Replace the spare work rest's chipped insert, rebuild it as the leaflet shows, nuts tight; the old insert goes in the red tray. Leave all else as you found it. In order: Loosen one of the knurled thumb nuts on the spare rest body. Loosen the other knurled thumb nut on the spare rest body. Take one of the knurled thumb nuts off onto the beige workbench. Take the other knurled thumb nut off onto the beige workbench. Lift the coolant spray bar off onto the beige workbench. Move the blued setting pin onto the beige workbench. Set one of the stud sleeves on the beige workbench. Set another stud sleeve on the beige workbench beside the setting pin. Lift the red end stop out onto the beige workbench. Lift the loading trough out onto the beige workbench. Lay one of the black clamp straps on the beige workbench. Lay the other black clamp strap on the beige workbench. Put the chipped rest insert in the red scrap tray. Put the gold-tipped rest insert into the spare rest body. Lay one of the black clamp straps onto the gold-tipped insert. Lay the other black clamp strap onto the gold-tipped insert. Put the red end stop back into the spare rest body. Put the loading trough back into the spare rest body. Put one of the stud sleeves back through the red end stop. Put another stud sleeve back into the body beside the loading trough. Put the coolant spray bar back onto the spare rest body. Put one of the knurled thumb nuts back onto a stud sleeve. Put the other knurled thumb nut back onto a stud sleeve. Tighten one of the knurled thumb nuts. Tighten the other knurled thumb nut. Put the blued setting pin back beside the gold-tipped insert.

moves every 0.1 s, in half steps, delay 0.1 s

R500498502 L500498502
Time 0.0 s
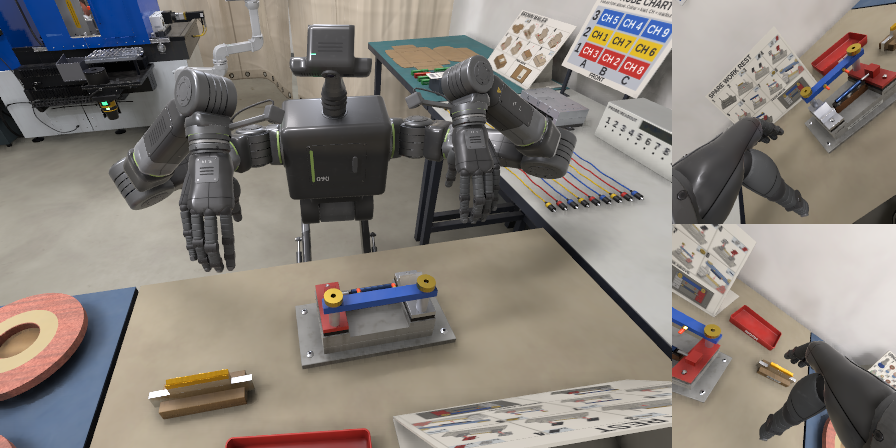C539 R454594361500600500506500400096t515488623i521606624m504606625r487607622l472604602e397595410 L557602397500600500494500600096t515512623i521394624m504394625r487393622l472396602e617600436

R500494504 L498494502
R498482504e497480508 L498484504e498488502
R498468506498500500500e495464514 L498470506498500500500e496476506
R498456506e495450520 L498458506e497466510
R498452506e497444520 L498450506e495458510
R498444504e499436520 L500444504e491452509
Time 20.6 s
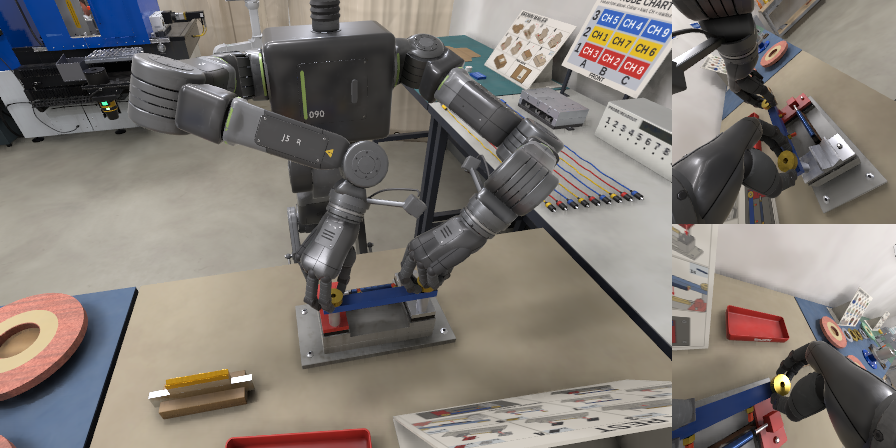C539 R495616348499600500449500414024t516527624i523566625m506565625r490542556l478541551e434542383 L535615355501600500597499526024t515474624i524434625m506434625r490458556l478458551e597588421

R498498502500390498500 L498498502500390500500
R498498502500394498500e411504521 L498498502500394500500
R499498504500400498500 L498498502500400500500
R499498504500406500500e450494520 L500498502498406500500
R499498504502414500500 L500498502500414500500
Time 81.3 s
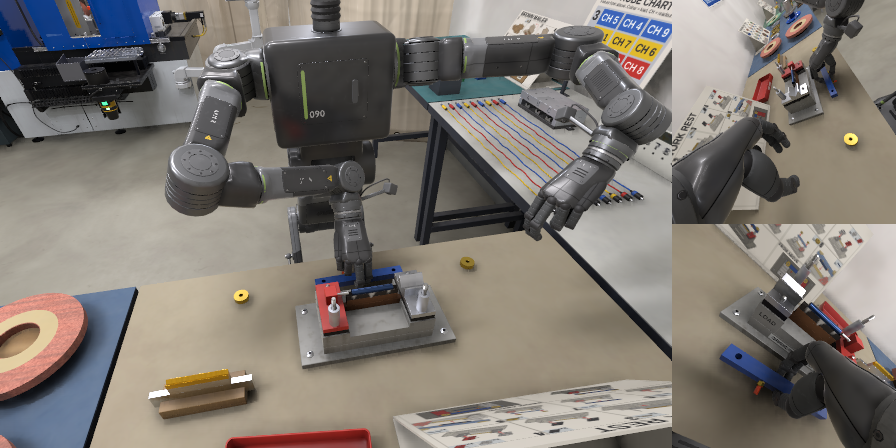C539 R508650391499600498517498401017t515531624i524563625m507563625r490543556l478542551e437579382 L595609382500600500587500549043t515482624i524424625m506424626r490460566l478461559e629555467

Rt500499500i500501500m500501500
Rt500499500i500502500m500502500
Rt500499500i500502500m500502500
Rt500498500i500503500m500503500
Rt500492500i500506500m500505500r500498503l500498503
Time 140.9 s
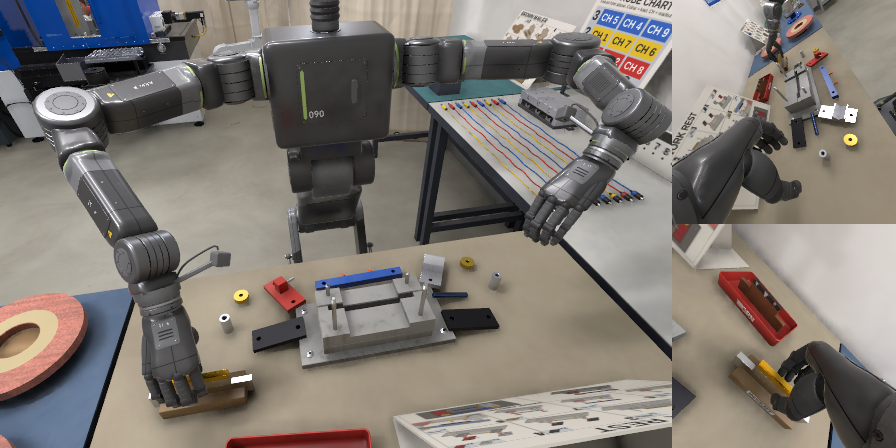C539 R438640325500600500535500406026t515526624i521567626m505567625r487568621l473570609e382561403 L595609382499600500587500550057t515489625i521417626m504417626r487417622l472415610e629558467

hold
Rt500503500i500496500m499498500r500498500l500497500
Rt500505500i500494500m499496500r500495500l500495500
Rt500505500i500494500m500495500l500495500
Rt500504500i500494500m500495500r500495500l500495500
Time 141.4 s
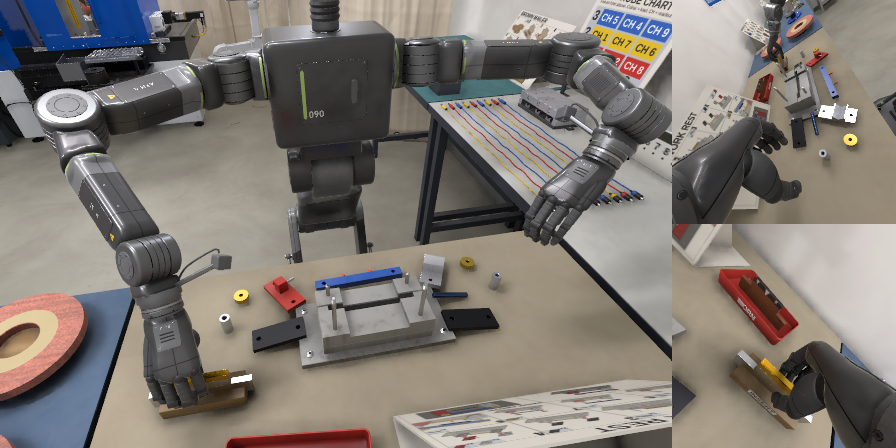C539 R438641325500600500535500406019t515530624i521563626m504564625r487565621l472566609e382561403 L595609382499600500587500550057t515489625i521417626m504417626r487417622l472415610e629558467

Rt500504500i500494500m500495500r500495500l500494500
Rt500504500i500494500m500495500r500495500l500494500
Rt500504500i500499499m500495500r500495500l500494500
Rt499500500m500495500r500495500l500494500
Rm500495500r500495500l500495500
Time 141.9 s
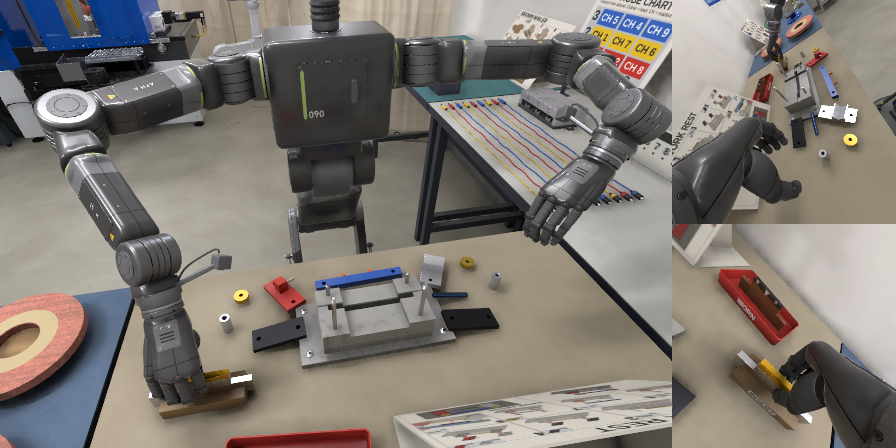C539 R438641325500600500535500406009t515534625i521559626m504556625r487557621l472557610e382561403 L595609382499600500587500550057t515489625i521417626m504417626r487417622l472415610e629558467

Rt500506498i500495499m500499499r500495500
Rt502517495i500490498m500498498
Rt503525491i499486496m501496497
Rt503526490i499485494m501494497r501496498
Ri499484494m501492497r501495498l500499500
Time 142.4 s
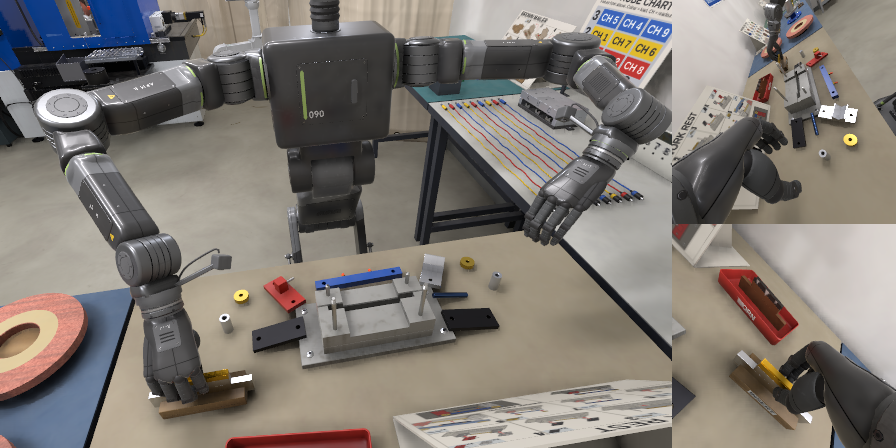C539 R438641325500600500535500406006t516536624i521558626m504556625r487553622l472553609e382561403 L595609382499600500587500550057t515489625i521417626m504417626r487417622l472415610e629558467

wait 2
Rt502525489i498484493
hold
R499496504
R499488504
R500480502
R500470500e498484502
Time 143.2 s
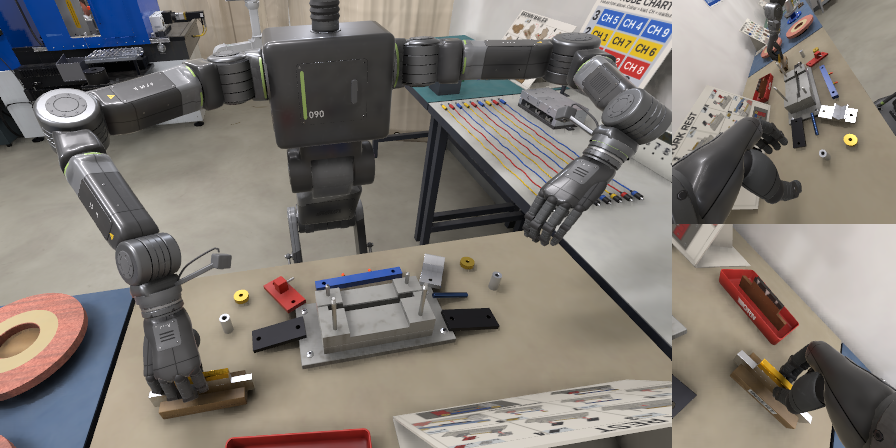C539 R438641326500600501535501406005t516536624i521558626m505555626r487552622l472552609e382561403 L595609382499600500587500550057t515489625i521417626m504417626r487417622l472415610e629558467

R500462500e495482503
R500460502e495482507
R500464502e497486504
hold
hold
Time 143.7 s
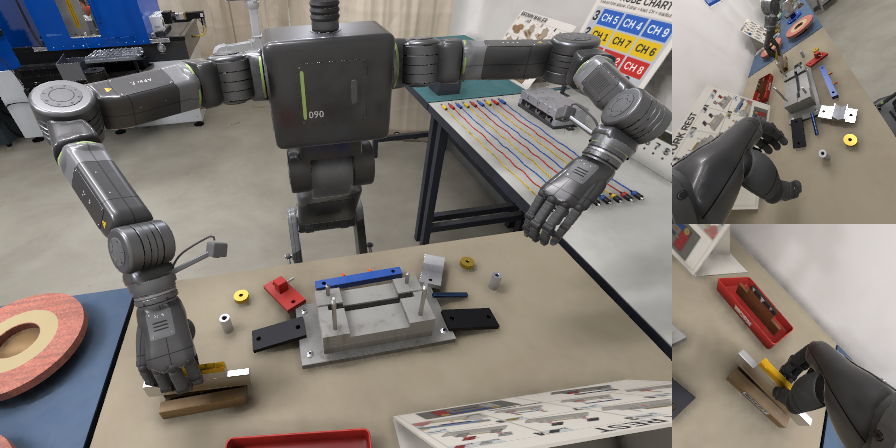C539 R438634326500600500535500406005t516536624i521558626m505555625r487551622l472552609e381558404 L595609382500600500587500550057t515489625i521417626m504417626r487417622l472415610e629558467

hold
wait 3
R502492502
hold
Rt501525489i499483493
hold
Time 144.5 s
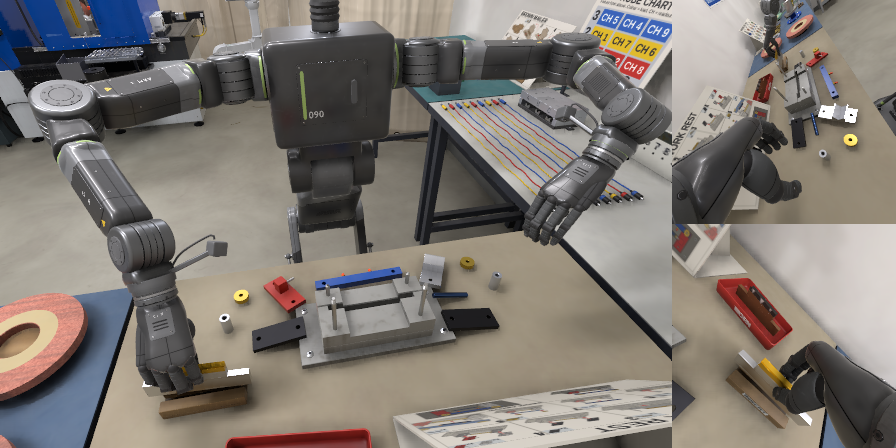C539 R438634325500600500535500406005t516536624i521558626m505555625r487551622l472552609e381557404 L595609382500600500587500550057t515489625i521417626m504417626r487417622l472415610e629558467

hold
R502478502
R502456502
R500424502t500524490
R501400504
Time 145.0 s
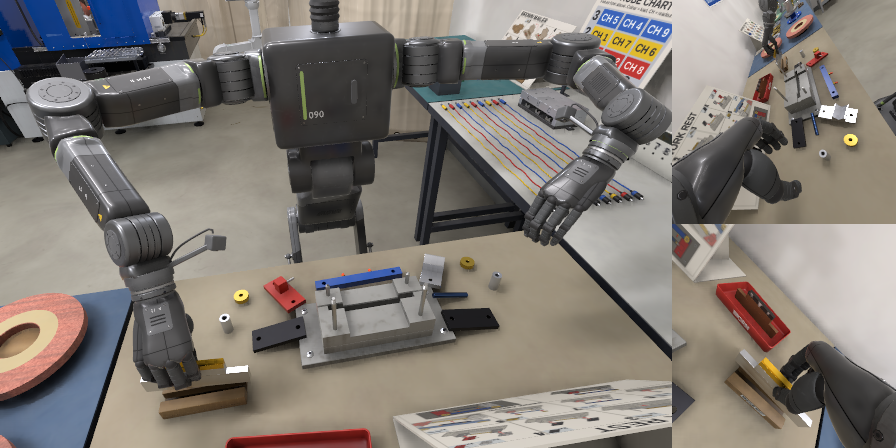C539 R439629325500600500535500406005t516536624i519558626m505555625r487551621l472552609e381556404 L595609382500600500587500550057t515489625i521417626m504417626r487417622l472415610e629558467

R509386508e491460515
R522388514e501458506
R546402524e511458498
R572424539500498502500
R589452548
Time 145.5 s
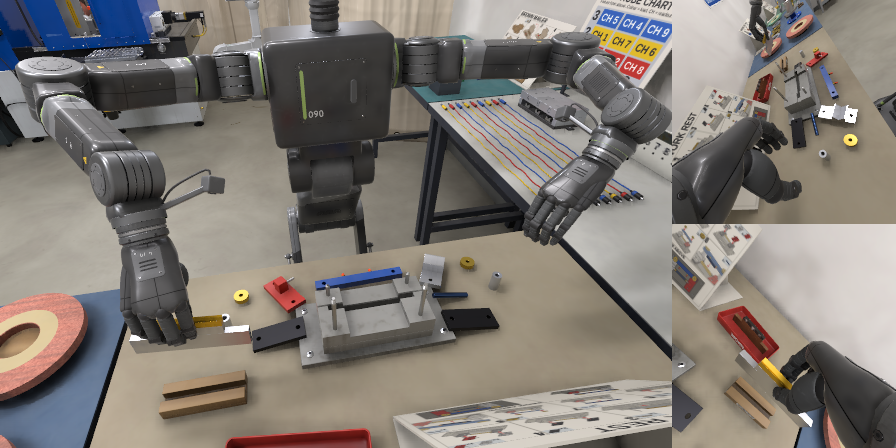C539 R445604329500600500535500406005t516536624i519558626m505555625r487551621l472552609e380548407 L595608382500600500587500550057t515489625i521417626m504417626r487417622l472415610e629558467

R598474552500498502500
R602488555e547476466
R600492554500498502500e553472465
R598490554e559474464
R598490556e565478463
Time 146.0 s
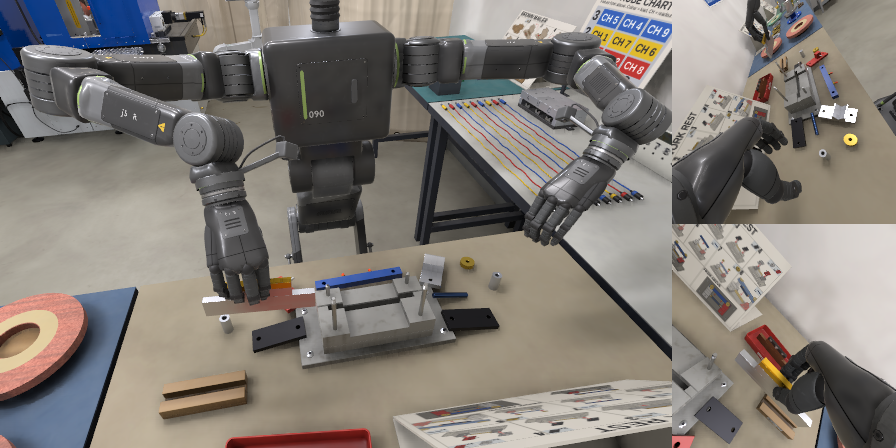C539 R470600341498600499537500407005t516536624i519558626m505555625r487551621l472552609e389541400 L595609382499600500587500550057t515489625i521417626m504417626r487417622l472415610e629558467

R598490554500498500500e574480462
R600490556500498502500e580478463
R600492554500498502500e587480465
R598496554500498502500e591482469
R594510553e594492472
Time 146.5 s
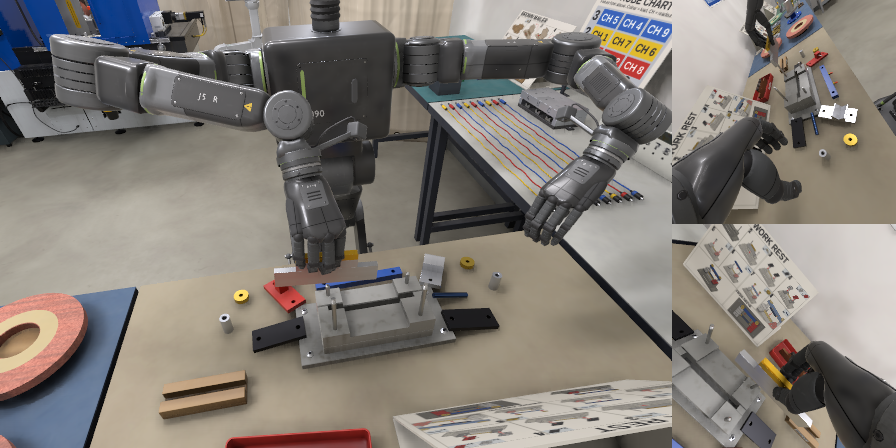C539 R496600355497600499538501407005t516536624i519558626m505555625r487551621l472552609e408536390 L595609382499600500587500550057t515489625i521417626m504417626r487417622l472415610e629558467

R587530550500498500500t499524490i501482493r501498499e594508474
R564556538500498500500e577524477
R541574523e558538480
R514566513i497485494e533538486
R501548506e518528491
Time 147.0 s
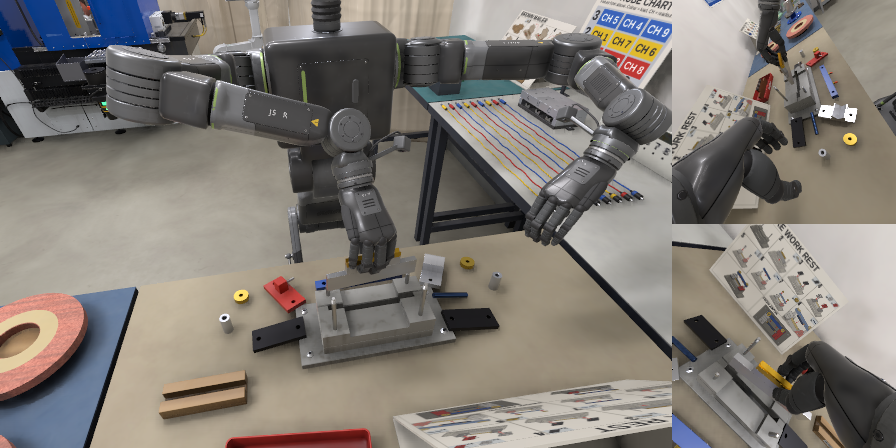C539 R513613364496600499539501408005t516535625i524556626m505555626r488553622l472552609e428539384 L595609382499600500587501550057t515489625i521417626m504417626r487417622l472415610e629558467

R496528501
R498522502
R500518502
R499516504
R498506502
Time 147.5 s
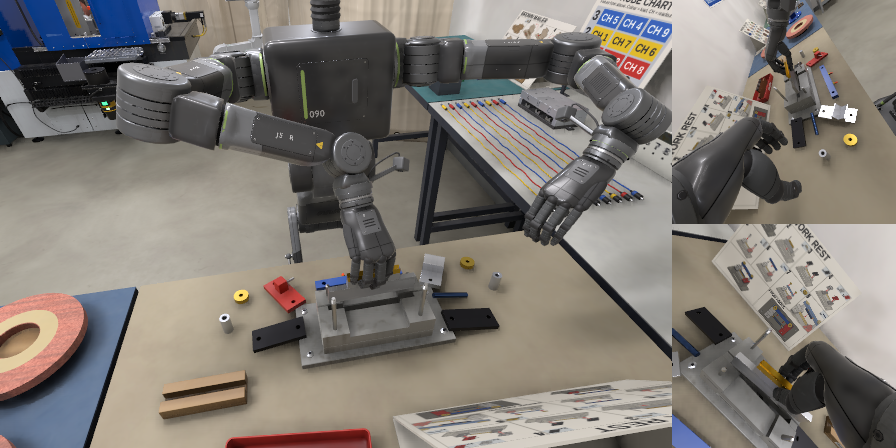C539 R513621364496600499539501408005t515535624i521557626m505555626r488553622l472552609e430545382 L595609382499600500587501550057t515489625i521417626m504417626r487417622l472415610e629558467

hold
hold
hold
R497494504
hold
R498494502500502500500
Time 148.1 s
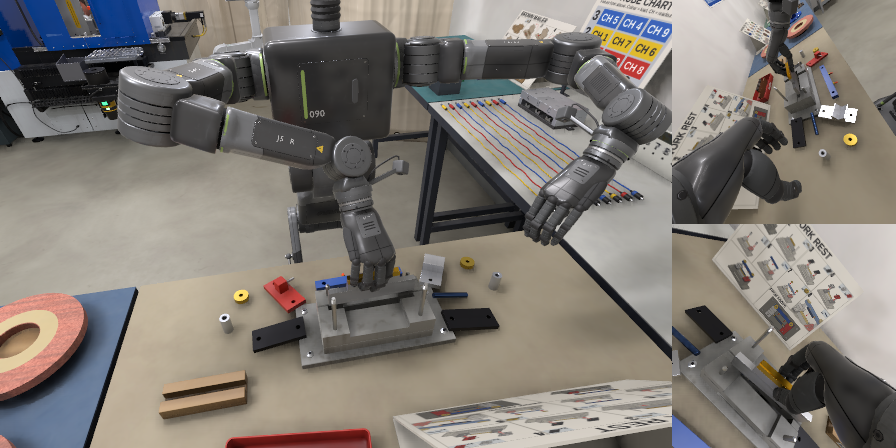C539 R513623364496600499539501408005t515535624i521557626m505555626r488553622l472552609e431546382 L595609382499600500587501550057t515489625i521417626m504417626r487417622l472415610e629558467

R496496501498506502500
R496498501498510502500
R498498502500510502500
R498496500500508502500t501525490i499484493
hold
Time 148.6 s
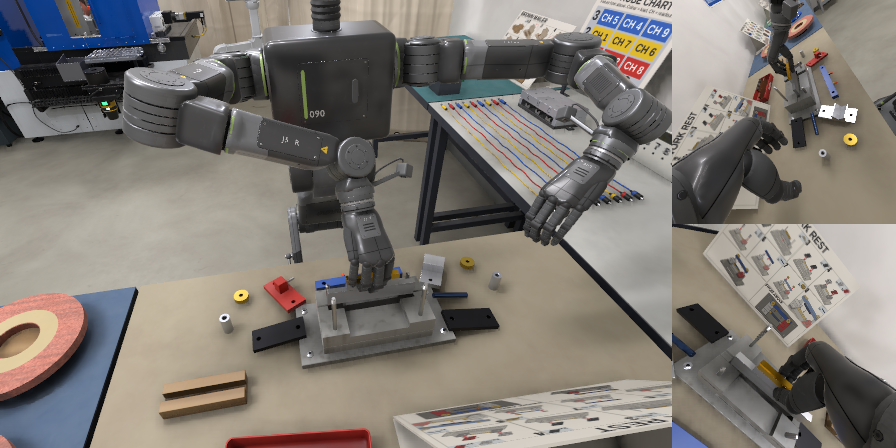C539 R513623364495600499533501406005t515535624i521557626m505555626r488553622l472552609e432547382 L595609382499600500587501550057t515489625i521417626m504417626r487417622l472415610e629558467

hold
hold
Ri497486494
hold
R494494501
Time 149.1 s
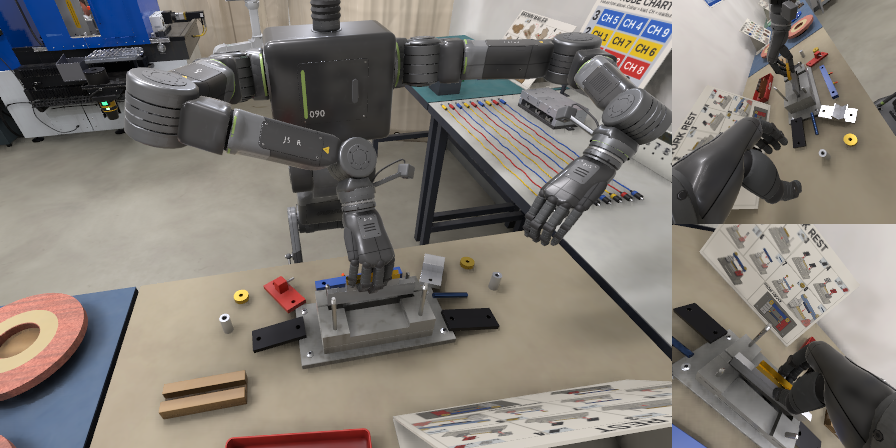C539 R513623364494600499532501405005t516535625i522557626m505555626r488552622l472552609e433547382 L595609382499600500587501550057t515489625i521417626m504417626r487417622l472415610e629558467

Ri499484493
hold
hold
R499498504500498500500
R500502502500496498500
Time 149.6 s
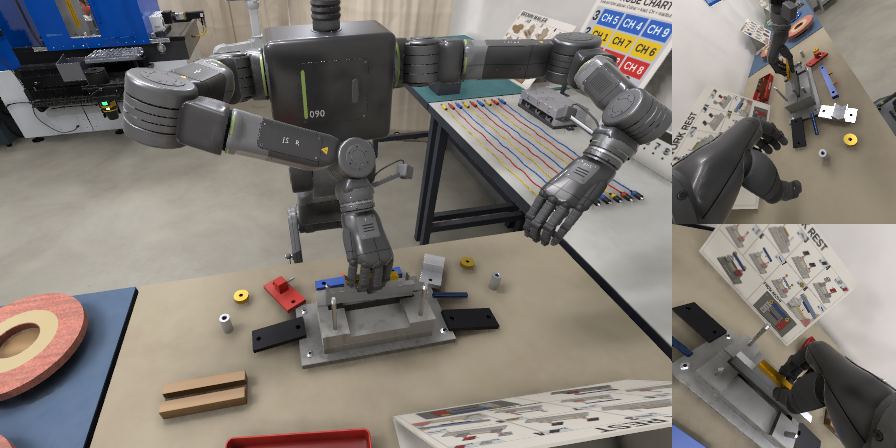C539 R512624363494600499532501405005t516535625i521557626m505555626r488552622l472552609e432547382 L595609382499600500587501550057t515489625i521417626m504417626r487417622l472415610e629558467

R500506502500496498500
R498508502
R497508504
R500506502
R502502502
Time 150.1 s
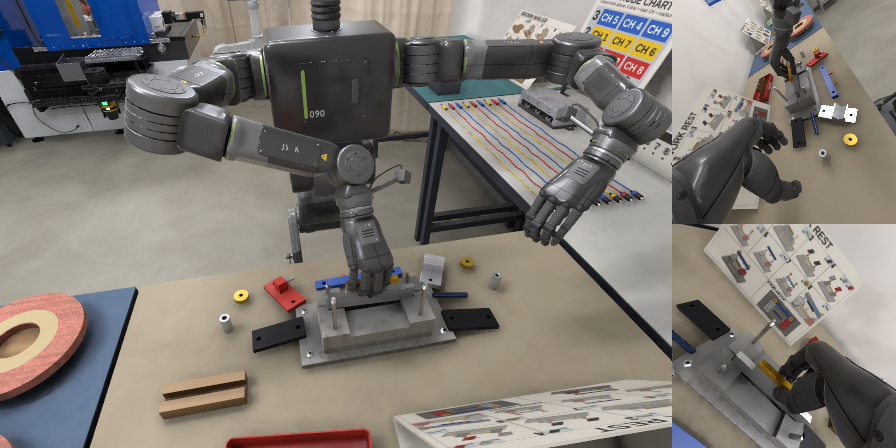C539 R513627364495600499534501406005t516535625i521557626m505555626r488552622l472552609e432549381 L595609382499600500587501550057t515489625i521417626m504417626r487417622l472415610e629558467

R502498502
R502494502
R502494502e510492502
R499496504500500498500
R495496503501500494500
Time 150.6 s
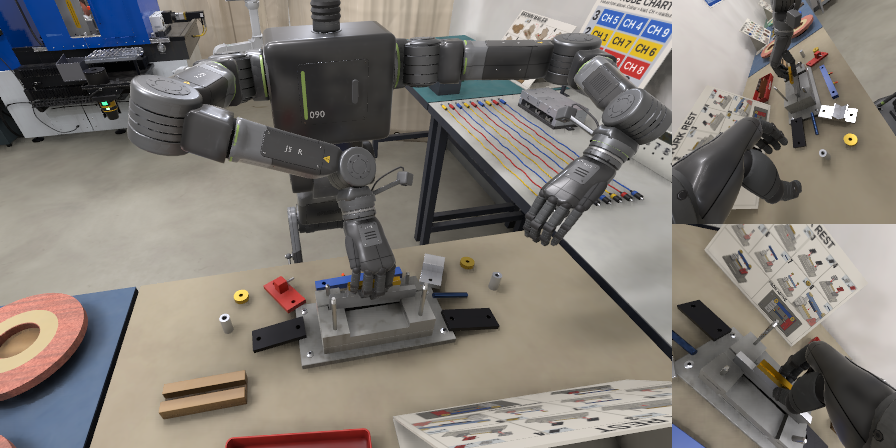C539 R514628364495600499534501406005t516535625i521557626m505555626r488552622l472552609e434549381 L595609382499600500587501550057t515489625i521417626m504417626r487417622l472415610e629558467

R494494501501500492500
R492498501501500492500t502524490
hold
hold
hold
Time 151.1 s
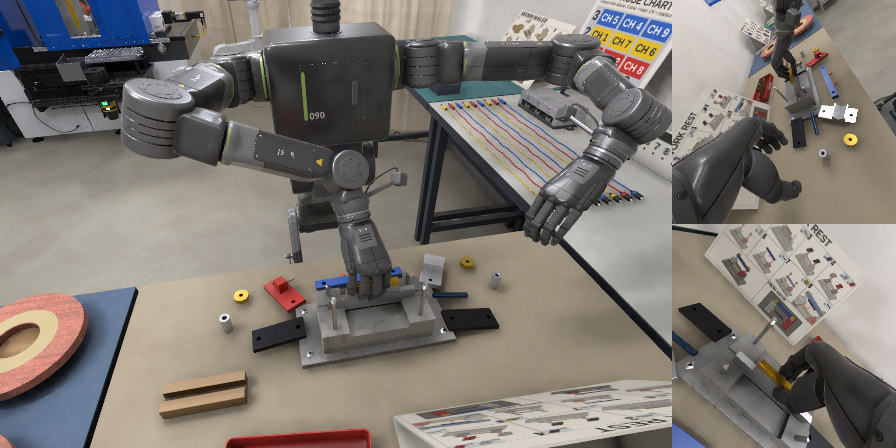C539 R513629364500600500534500406005t516535625i521557626m505555626r488552622l472552609e430551381 L595609382499600500587500550057t515489625i521417626m504417626r487417622l472415610e629559467

R500500502
R498508502
R496514501502500500500
R496514501
R498514502
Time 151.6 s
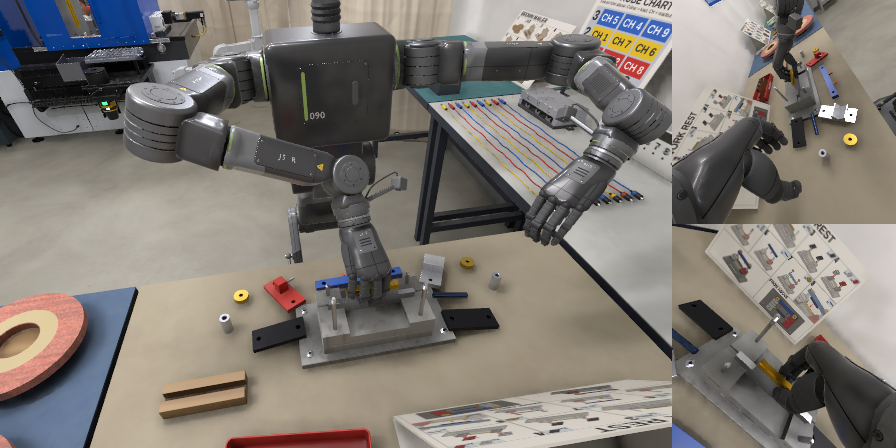C539 R513631364499600501534501406005t516535625i521557626m505555626r488552622l472552609e431552381 L595609382499600500587501550057t515489625i521417626m504417626r487417622l472415610e629559467

R500516502t501519493i499488495m500495497r500497499
Rt500506498i500496498m500498499r500499500
R497500504t500499500i500501500m500501500r500501500l500501500
Rt500499500m500502500r500502500l500502500
Rt500499500i500502500m500502500r500502500l500503500
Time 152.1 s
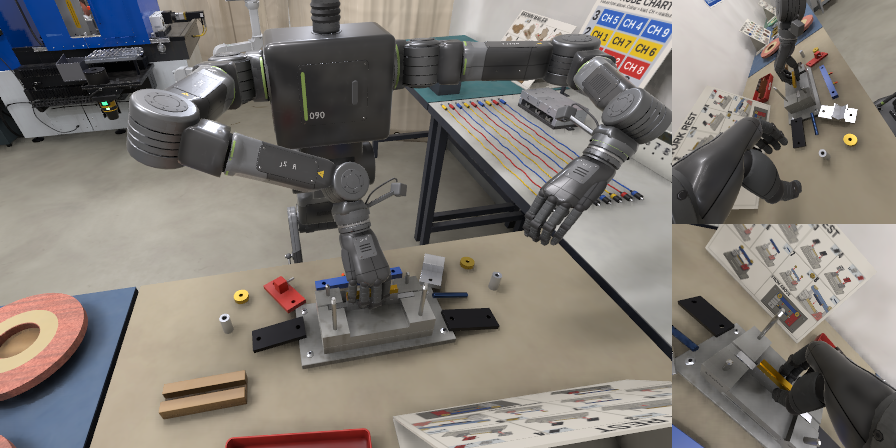C539 R513634363500600501534501406009t516534625i521558626m504556626r488553622l472553609e431555381 L595609382499600500587501550057t515489625i521417626m504417626r487417622l472415610e629559467

Rt500498500i500502500m500502500r500503500l500503500
Rt500495500i500505500m500506500r500507500l500506500
Rt500492500i500509500m500510500r500510499l500511500
Rt499494500i500507500r500509499
Rt499497500i500503500r500508500l500508500
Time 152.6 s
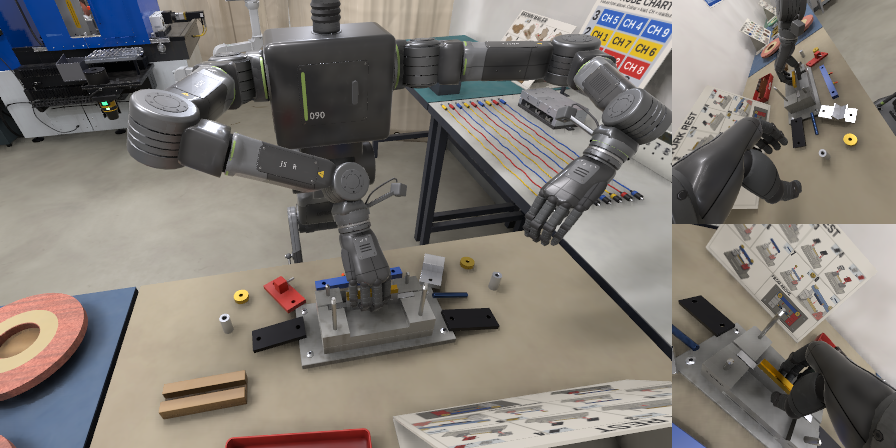C539 R513634364499600501534501406023t516527625i521566626m504564625r488562621l472562610e431555381 L595609382499600500587501550057t515489625i521417626m504417626r487417622l472415610e629559467

Rl500506500
hold
Rt500501500
hold
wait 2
R498482502 L489506496500490500500
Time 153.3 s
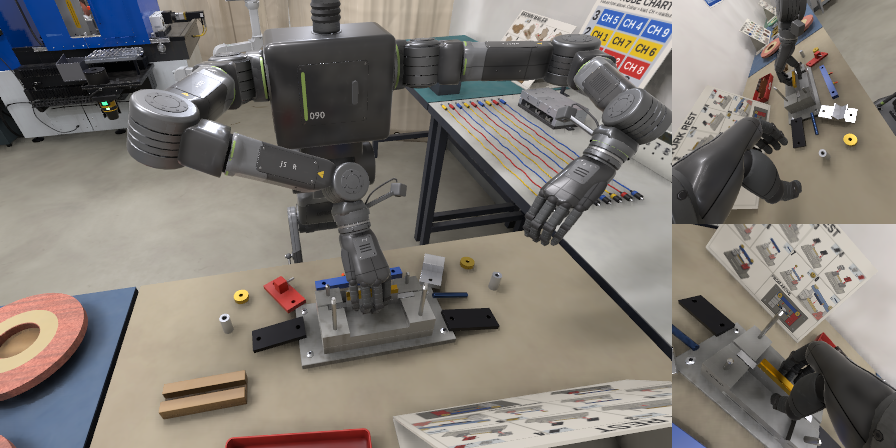C539 R513634364499600501534501406026t515526625i521567626m504567626r488568622l472570609e431555381 L595609382499600500587501550057t515489625i521417626m504417626r487417622l472415610e629559467

R498464502e500474502 L478516488502476500500
R494432499e489454506 L462532475506456503500
R486408498500502498500e474440512 L447544464505438505500
R466410496501504496500e452450516 L440556463505432505500
R448416493501504494500e435454521 L440546463503432505500
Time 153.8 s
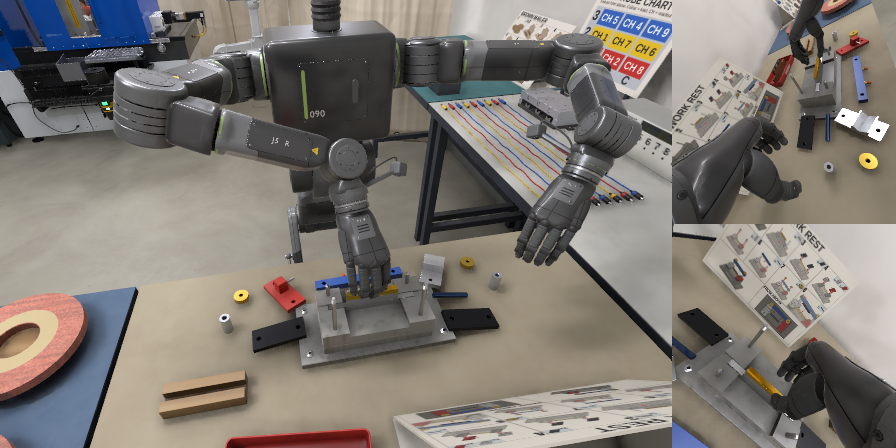C539 R512620363500600501533501406026t515526625i521567626m504567626r488568622l472570609e428547382 L587617376497600503565500576057t515489625i521417626m504417626r487417622l472415610e629558465

R429438487501504494500t500496500i500504500m500504500r500504500l500503500 L442544463503434507500
R417458485501506494500t500491500i500509500m500509500r500509500l500509500 L443546464501436506500
R409478484503506494500t500486500i500514500m500514500r500513500l501511500 L445546466501438506500
R396488482503508492500r500511500l501511500e395508544 L445552466499436508500e479554446
R382492479502508490500e384514559 L445560466499436508500e474570441
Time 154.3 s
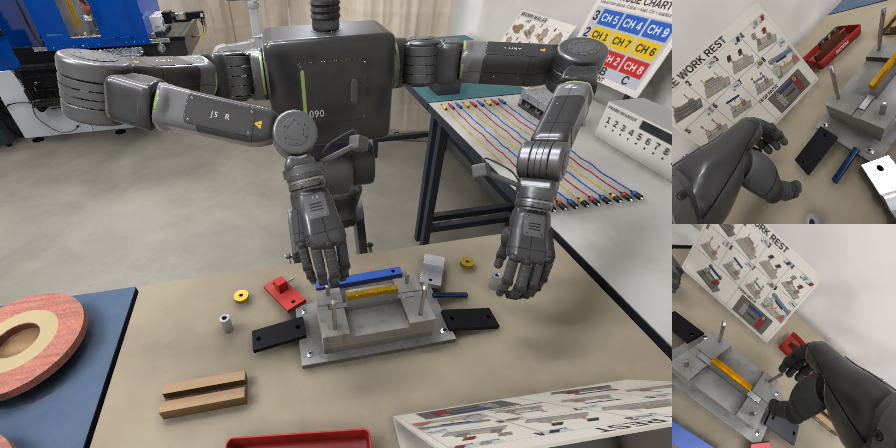C539 R493608360506600502529500404048t515516625i521578626m504579626r487579622l472580610e408541389 L573629367489599502515499599057t515489625i521417626m504417626r487417622l472415610e626559454

R378508478502510488500e385524567 L459554477497452506500
R380528479502510490500 L478540486498474502500
R405562485501508492500 L494524497
R441594491
R470612495500502498500
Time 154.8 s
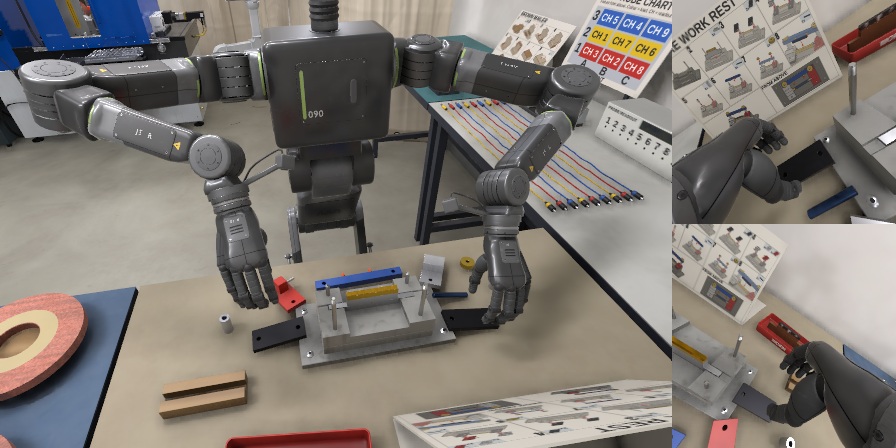C539 R466617355515599503522499402055t515512625i521582626m504582626r487583622l473585610e382548404 L566639362486599498487500599057t515489625i521417626m504417626r487417622l472415610e621570445

R490610498e506550487
R500588502e513536486
R502560502
R500530502
R499508504
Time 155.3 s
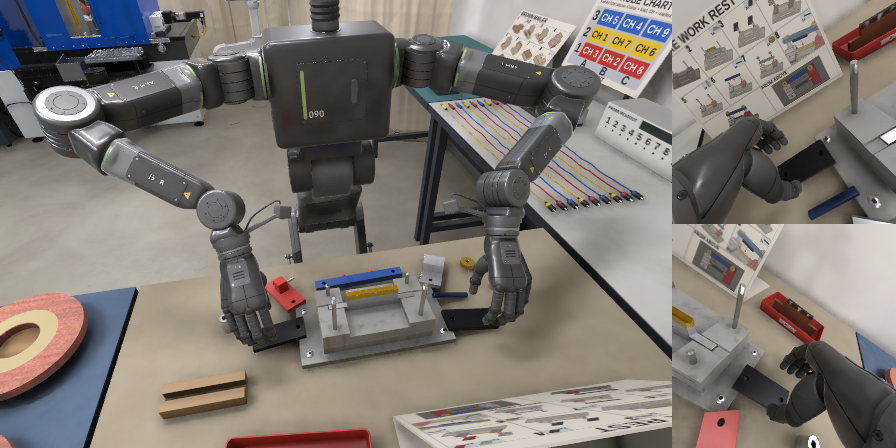C539 R463639354515599503521500402055t515512625i521582626m504582626r487583622l473585610e382560402 L566640362486599498487500599057t515489625i521417626m504417626r487417622l472415610e621570444

hold
hold
hold
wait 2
R502498502
hold
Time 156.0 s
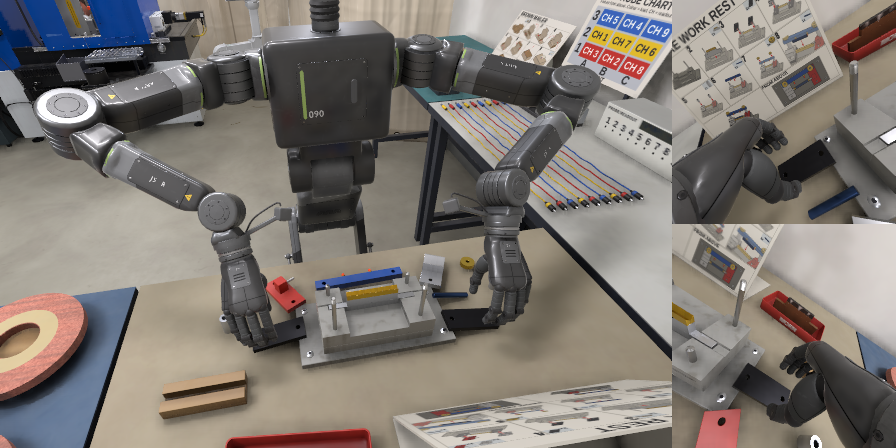C539 R463640354515599503521499402055t515512625i521582626m504582626r487583622l473585610e383561402 L566640362486599498487500599057t515489625i521417626m504417626r487417622l472415610e621570444

hold
hold
R500512500 L498514502
R500528502 L498530502
R500538502 L498540502
R500538502 L498538502498500500500
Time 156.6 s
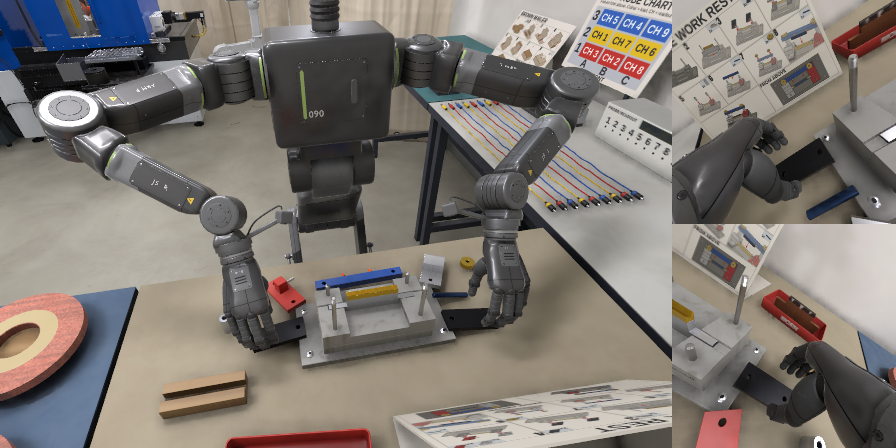C539 R464643354515599503521500402055t515512625i521582626m504582626r487583622l473585610e383562402 L566643362486599498487500599057t515489625i521417626m504417626r487417622l472415610e621572444

R500534502 L498534502
R500528502 L499528504
R500514502 L499516504
L500504502
hold
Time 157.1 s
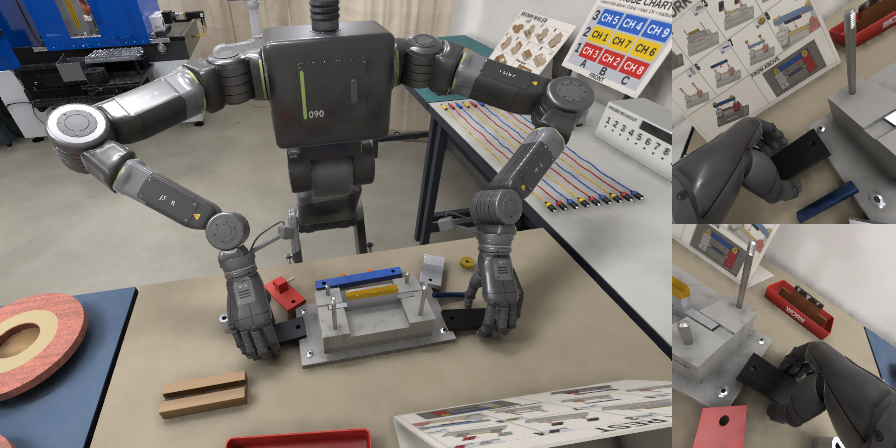C539 R464651354515599503521500402055t515512625i521582626m504582626r487583622l473585610e385567401 L566651362486599497487501599057t515489625i521417626m504417626r487417622l472415610e619576443

Rt500505500i500497500m500497500r500497500l500499500 Lt500498500i500502500m500504500r500503500l500502500
Rt500510500i500492500m500491500r500492500l500493500 Lt500492500i500508500m500509500r500508500l500507500
Rt500512500i500488500m500488500r500488500l500490500 Lt500489500i500511500m500513500r500512500l500511500
Rt500504499i499498499m500499499r500494500l500493499 Lt500489500i500512500m500506500r500511500l500510500
Rt501518496i499493498m500498498 Lt500501499i500503499m500500499r500506500l500503500
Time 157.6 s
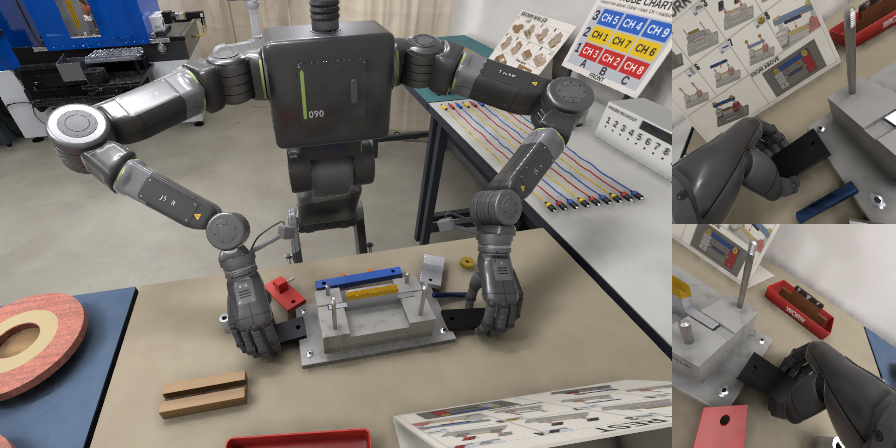C539 R464651354515599503521499402042t515517625i522575626m504575626r487574622l473576610e385567401 L566651362486599497487501599043t515483625i521425626m504426626r487426622l472424610e619576443

Rt503535489i499486496m500495497r500496499 Lt501483497i500508498m500505498r500502499l500504500
R500498502t504543483i500479495m500490497r501494499 Lt503465490i499516496m500509497r501505499
Ri500478494m500489497r501493498 Lt504453482i499522493m501513496r501506498
Rt503542483i499474493m500486497l500497500 Lt504455482i499523493
Ri499474493 Lt504455482i500525492m501515495l500502500
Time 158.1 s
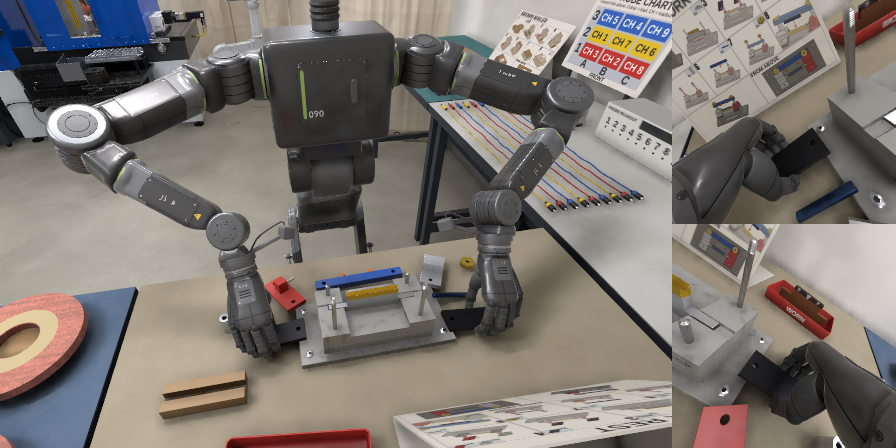C539 R464651354515599503521499402040t516521624i521576625m504576625r488575622l473575609e385567401 L566651362486599497487501599040t516481624i520427625m504427625r487427622l472430610e619576443

Lt503456482
Rr500494499 Lt502457483i500525493m500515496
Lt502459485i499523494m500514496r500505499
Lt501462486i499522494m500513496
R500494502t502541484i500476494 L500494502t500466489i500520495m501512497r500504499
R500486502 L500486502t500468490i500519495m501511497
R500470502e498476500 L500472502t500469491i500518496
R500452502t502539485i499477494m501488497e493468503 L500452502t500470491i499517496e504476501
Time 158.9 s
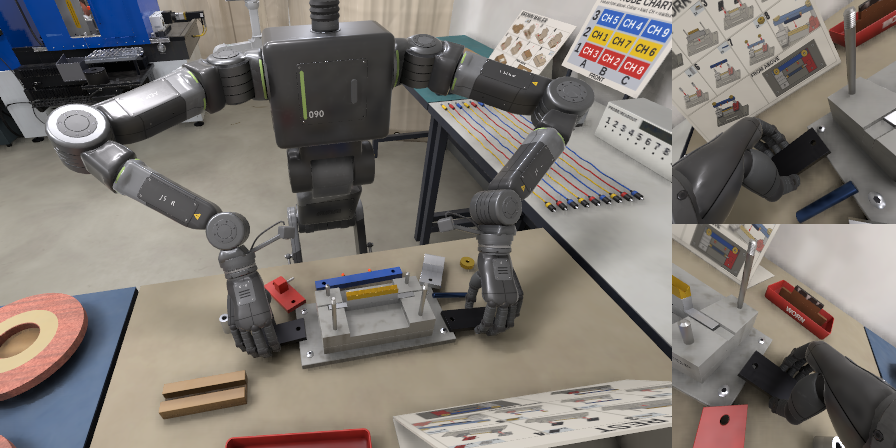C539 R464650354515599503521500402040t516521624i521576625m504575625r487575622l473572609e384567401 L566650362486599497487501599040t516481624i521426626m504427626r487427622l472432610e620576443

R500426502e488460510 L500424502t499471492m500510497r501504499e508462503
R500394502500498498500t501538486e483448515 L500390502i500517496e511450508
R510372502500484500500e487434516 L487372502500516498500t500468491i500519496m500511497e511442508
R528368503499460504500e496428511 L469368501501540496500t500466489i500519495e504442501
R544392502499438506500e510438500 L453392500501562496500e494450491
